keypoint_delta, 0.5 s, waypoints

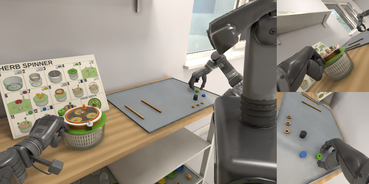R 384 432 1061, 0 100 0, -100 0 -2, 35, tips 15 22 125, 23 71 125, 6 71 125, -10 40 66, -21 40 59. L -238 371 505, 12 64 76, -11 77 -63, 0, tips 21 -44 80, 17 -51 125, 6 -44 74, -10 -40 66, -22 -39 60. Base. Camera 467, 1 40 92, 100 -2 0

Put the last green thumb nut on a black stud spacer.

R500514496482499499519499500t500509500i500490500m500489500r500500500l500500500 L500503501499502499499502499t500500500i500501499m500500500r500499500l500500501 B500500500
